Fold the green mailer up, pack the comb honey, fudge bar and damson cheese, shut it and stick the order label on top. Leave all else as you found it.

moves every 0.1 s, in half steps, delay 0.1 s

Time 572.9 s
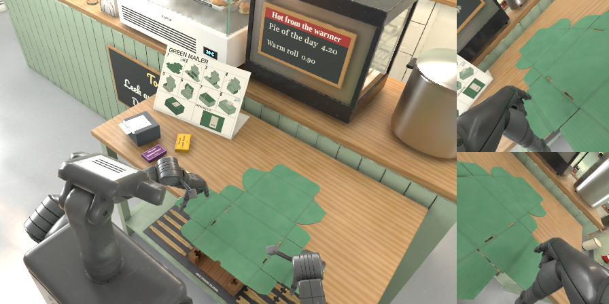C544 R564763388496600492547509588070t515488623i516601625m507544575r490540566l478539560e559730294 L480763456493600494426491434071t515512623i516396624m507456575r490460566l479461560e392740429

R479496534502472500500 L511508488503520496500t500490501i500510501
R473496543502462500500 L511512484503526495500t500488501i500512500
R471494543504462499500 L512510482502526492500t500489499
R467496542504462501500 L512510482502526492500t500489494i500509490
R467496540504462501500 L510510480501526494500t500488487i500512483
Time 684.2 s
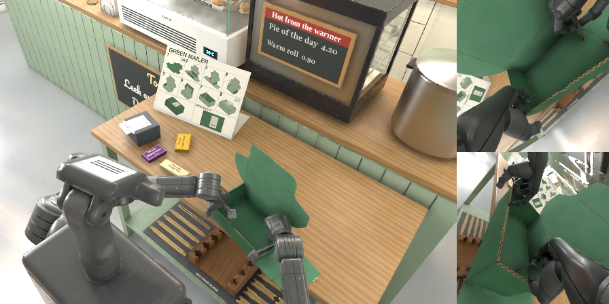C544 R548765426519593531470476592000t516534607i520548607m507547562r490543556l478542550e553738314 L496760443466594500435477428023t515469624i515406623m506456568r490459561l479460555e421729439

L492504509i497507502
L492506509504496503500i498508502
L490508508i498509501
L490508510505496505500i498506499
L488510510i497498498
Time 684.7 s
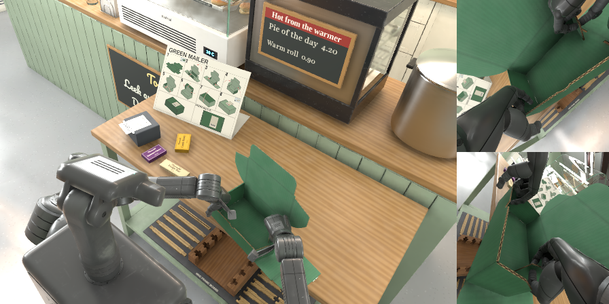C544 R548765426519593531470476592000t516534607i520548607m507547562r490543556l478542550e553738314 L496761444466594502435478428020t515469624i515412626m506456568r490459561l479460555e421729439

L488510510503496505500i496494497
L487510512503496505500i497494497
Li497493497
Li496492498
Li496494500
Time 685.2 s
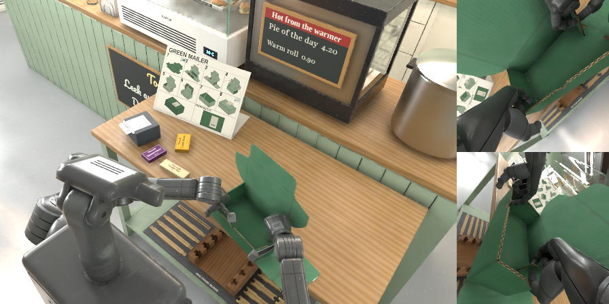C544 R548765426519593531470476592000t516534607i520548607m507547562r490543556l478542550e553738314 L495761444464593505435478427021t515469624i516410623m506456567r490460561l479460555e421729439

Li497499501
Li497502501
Li497502501
L490510510i497503501
L492512509i497502501
L492514509i497500501
L492518509i497497500
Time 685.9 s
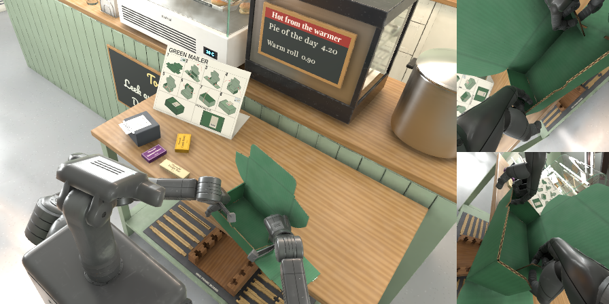C544 R548765426519593531470476592000t516534607i520548607m507547562r490543556l478542550e553738314 L495761444464593505435479427020t515469624i515412625m506456567r490460560l479460555e421729439

L492520509i497494498
L492522509
Li497494497
hold
Li496491497
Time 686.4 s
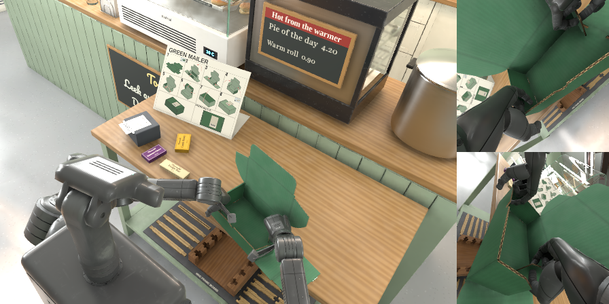C544 R548765426519593531470476592000t516534607i520548607m507547562r490543556l478542550e553738314 L495762444464593506435480427020t515469624i515412624m506456566r491460560l479460555e421729439

L491522506i496490498
Li496491499
Li497496500
L491526506i497499501
L491530506497496505500i497501501
L491534506i497502501
L491536506i497501501
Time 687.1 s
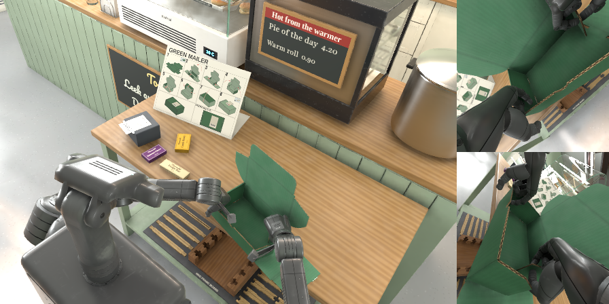C544 R548765426519593531470476592000t516534607i520548607m507547562r490543556l478542550e553738314 L495762444465593507435481427020t515469624i516412624m506456566r491460560l479460555e421729439

Li496499501
Li496495500r500500501
Li496491498
hold
Li496492497
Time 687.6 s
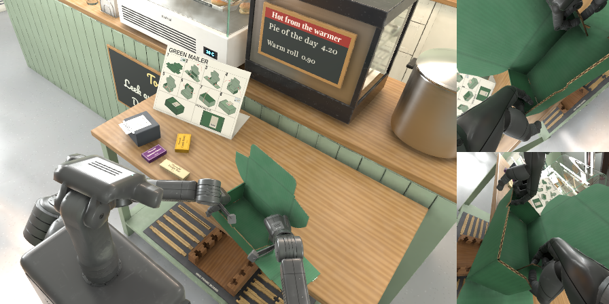C544 R548765426519593531470476592000t516534607i520548607m507547562r490543556l478542550e553738314 L496762444466594508435482426019t515469624i516414625m506457566r491460559l479460555e421729438

L489526504i496491497
L491512502i496489497
L493502503i495488498r499500500
L493490503493498503500i496492499
L495482503i496496500
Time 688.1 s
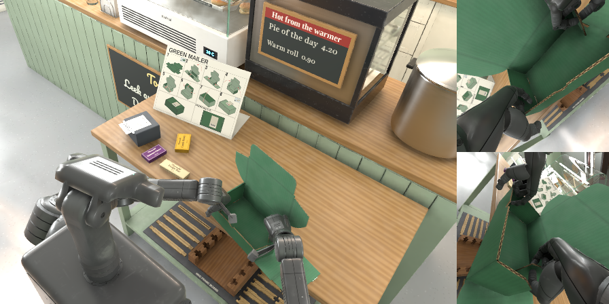C544 R548765426519593531470476592000t516534607i520548607m507547561r490543556l478542550e553738314 L495762444463593506435479427022t515469624i515409623m506456567r491460560l479460555e422729439

L497476505496496497500i497500501
L499480506493498494500i498507502
L496488507487498491500i498510502
L496496509484498489500i499513501
L496500509484498487500i499510500
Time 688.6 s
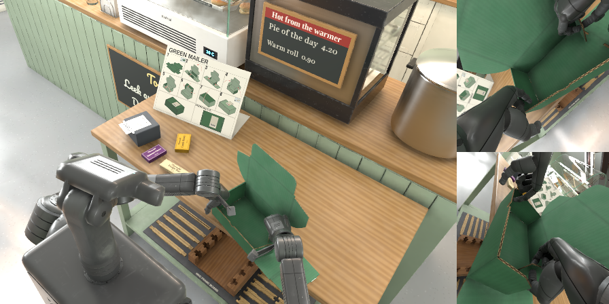C544 R548765426519593531470476592000t516534607i520548607m507547561r490543556l478542550e553738314 L495757444466594500435476428022t515469624i514409625m507456568r491460560l479460555e420728439

L496504507487498491500i499502499
L497508504i498494498
L497512504i499493498
L497516504500500500500i498491498
L495518505i498488498
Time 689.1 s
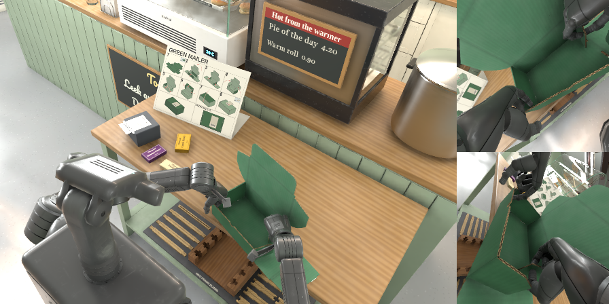C544 R548765426519593531470476592000t516534607i520548607m507547562r490543556l478542550e553738314 L494758445473596492434475429018t515469624i514416624m507456568r491460560l479460555e417730439

L495520505i498486498
L493522507i498490499
L493526507i498497500
L491526506i499503502
L491526506i499506502
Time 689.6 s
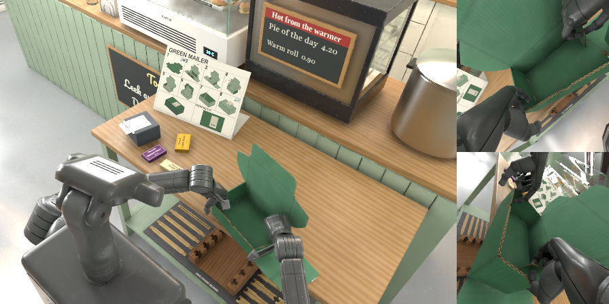C544 R548765426519593531470476592000t516534607i520548607m507547562r490543556l478542550e553738314 L495759445474596494432478430023t515469624i513405623m507457567r491460560l479460555e416730439

Li499508502
Li500512501
Li500510500m500499501
Li500503499
Li499495498
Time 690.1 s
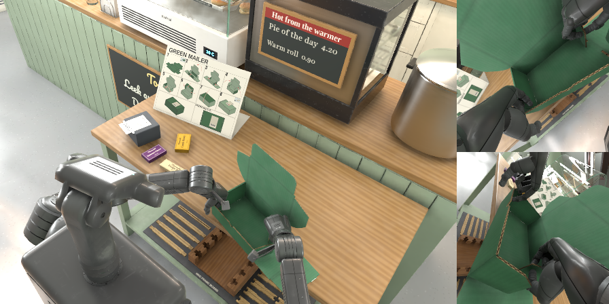C544 R548765426519593531470476592000t516534607i520548607m507547562r490543556l478542550e553738314 L495759445475597495432478430017t515469624i513417625m507457566r491460560l479460555e415730439

Li499493498
Li498490498
Li498486498
Lm500500501
Li499493499
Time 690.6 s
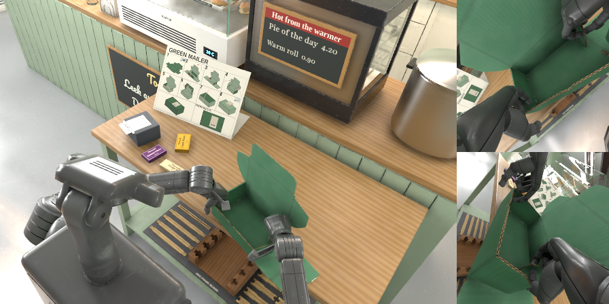C544 R548765426519593531470476592000t516534607i520548607m507547562r490543556l478542550e553738314 L495759445475597495432478430021t515469624i513409623m507457566r491460560l479460555e415730439

Li499499501
L489524506495496503500i499506502
L491524506502496500500i499506502
L491524506509496498500i499509502m500499500
L491522506513496497500i500510501e480506498
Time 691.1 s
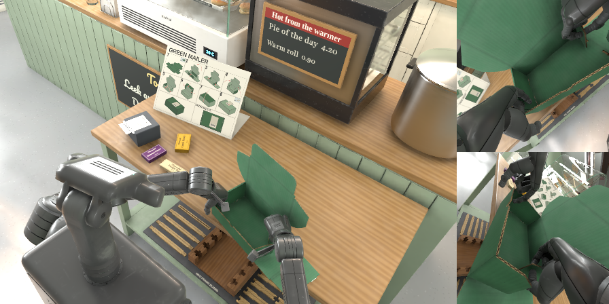C544 R548765426519593531470476592000t516534607i520548607m507547562r490543556l478542550e553738314 L495759445476597498432482429021t515469624i513409625m507458566r491460560l479460555e415730439

L491520506515496495500i500509500e480504498
L491518506513494495500i499502499
L493516505511494496500i498494498
Li498493498
Li498491498
